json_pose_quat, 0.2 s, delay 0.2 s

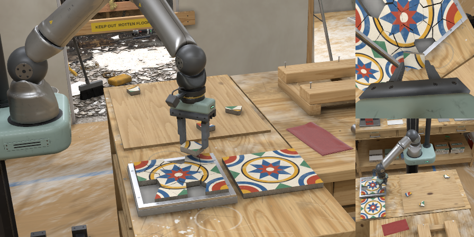R 463 -338 74, 0 1 -100, -77 64 1, 54. Base. Camera 200 -1729 723, 15 91 -38, 98 -18 -5
{"arm": {"position": [0.463, -0.338, 0.074], "rotation": [0.000, -0.424, 0.906, 0.005], "gripper": 0.054}, "base": [0.000, 0.000, 0.000]}

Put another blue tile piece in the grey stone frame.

{"arm": {"position": [0.450, -0.451, 0.076], "rotation": [-0.001, -0.112, 0.994, 0.003], "gripper": 0.044}}
